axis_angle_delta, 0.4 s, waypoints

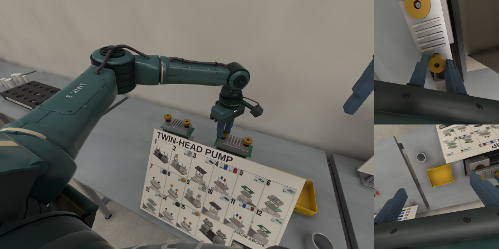R 394 -136 477, 0 0 -100, 0 100 0, 110. L 536 127 214, 0 0 -100, -91 43 0, 28. Base. Head 29 40. Camera 104 41 605, 67 37 -64, 48 -88 0

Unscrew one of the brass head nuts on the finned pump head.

right position: 0.0 0.0 0.0
left position: -0.1 0.0 0.1; rotation: 0.00 0.00 1.00 45.2; gripper: 0.0
